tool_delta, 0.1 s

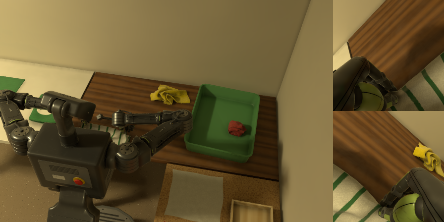R -192 1393 1183, -2 100 -1, 18 2 98, 0, tips 16 35 126, 20 49 125, 4 51 127, -12 47 122, -28 49 109. L -396 1395 1238, -1 100 -3, -32 -3 -95, 0, tips 15 -38 125, 21 -53 126, 3 -50 127, -12 -46 122, -28 -49 109. Base. Camera 2248, 2 72 69, 100 -2 0

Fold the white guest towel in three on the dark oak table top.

R512509477498500502499t501518494i500494497m501493497r500500500l500500500 L488486477502500501501t502484494i499509496m501506497r500500500l500500500 B500500500
